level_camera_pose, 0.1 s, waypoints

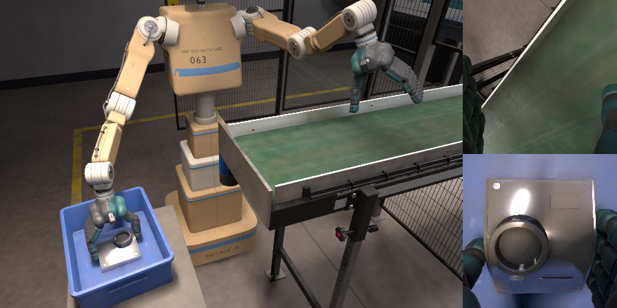R -408 907 828, 6 98 -16, -89 -2 -45, 128, tips 0 -77 181, 43 77 184, 14 77 184, -14 77 184, -43 77 184. L 477 430 977, 42 89 -21, -78 46 41, 156, tips 0 96 180, 43 -93 183, 14 -93 183, -14 -93 183, -43 -93 183. Camera 949, 0 55 84, 100 0 0
R398727457506598484411498455128t500500500i500500500m500500500r500500500l500500500 L619608494542589479422546541156t500500500i500500500m500500500r500500500l500500500

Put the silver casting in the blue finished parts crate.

R398727457505598483411497454113t500511502i500494501m500495501r500494501l500494501 L619608494541589479422546541156t500501500
